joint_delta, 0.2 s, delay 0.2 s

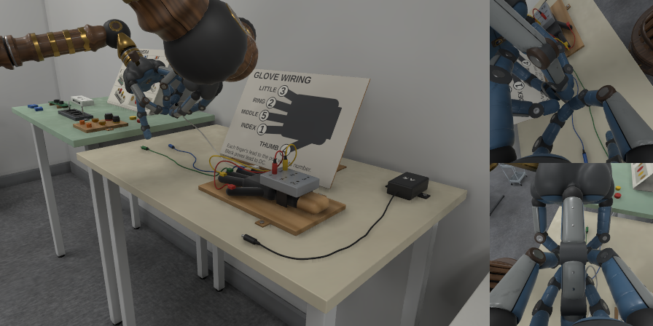R joints 10 42 -59 72 79 -72 70, 658 224 184, -20 73 -65, 80 -26 -54, 22, tips 0 -21 179, 22 0 179, 0 20 179, -22 0 179. L joints 75 41 -85 98 76 -77 30, 653 249 160, 17 -63 -75, -97 -26 0, 0, tips 0 8 163, 123 0 173, 0 -8 164, -123 0 174. Torso joints 502. Base. Camera 89 -666 373, 65 69 -33, 73 -69 0

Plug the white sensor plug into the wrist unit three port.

R499500500500499501500485t500508500i492500500m500493500r508500500 Lt500496497i500500500m500504498r500500500 B500500500
